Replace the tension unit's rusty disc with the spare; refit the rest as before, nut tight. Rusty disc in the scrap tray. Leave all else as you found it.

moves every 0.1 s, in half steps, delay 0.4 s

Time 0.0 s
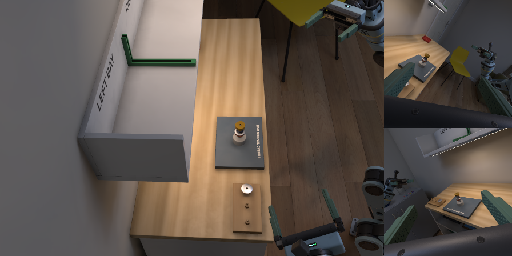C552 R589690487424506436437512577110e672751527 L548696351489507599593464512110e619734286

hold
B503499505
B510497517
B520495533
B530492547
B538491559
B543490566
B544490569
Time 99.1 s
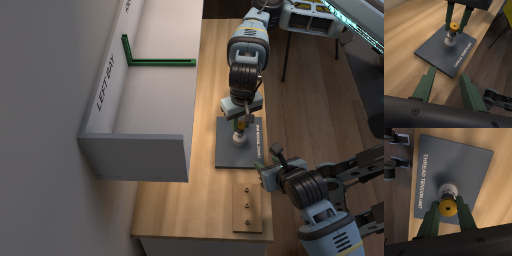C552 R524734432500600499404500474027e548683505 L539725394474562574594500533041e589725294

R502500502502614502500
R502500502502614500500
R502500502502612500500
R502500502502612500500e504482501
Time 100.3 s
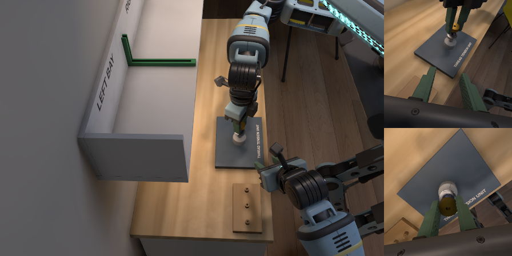C552 R524734432500600499562501578027e549676505 L539725394474562574594500533041e589725294

R502498502502504500500
hold
R502498502502500500510
R502500502
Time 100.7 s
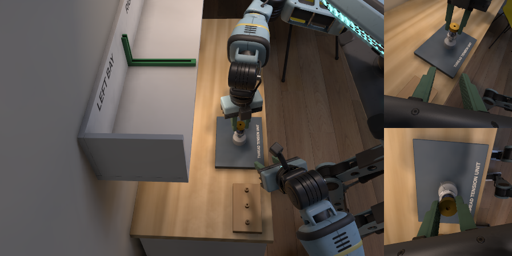C552 R524734432500600499598500520027e550673505 L539725394474562574594500533041e589725294

hold
hold
R500500500502492500500
R500500500500452500500
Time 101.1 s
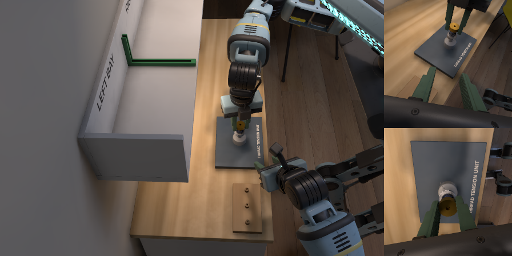C552 R524734432500600499598500518029e550673505 L539725394474562574594500533041e589725294

R500500500500410498500
R500502500500392498500
R500500498500390500500
R500500500500388500500
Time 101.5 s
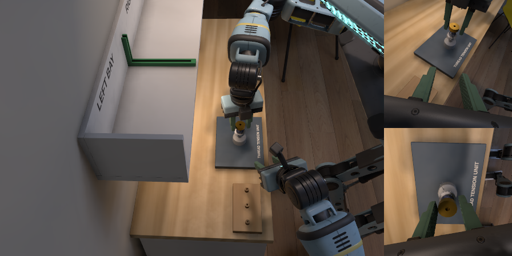C552 R524734432500600500598500520037e550673505 L539725394474562574594500533041e589725294

R500500500500388498500e500506502
R500500500500388498500
R500500500498388500500
R500500500498388500500
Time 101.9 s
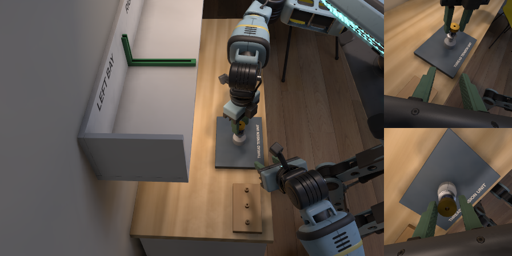C552 R524734432500600500559500580037e549676505 L539725394474562574594500533041e589725294

R500500500500388498500
R500500500500388498500
R500500500500388500500e500506502
R500500500500388500500
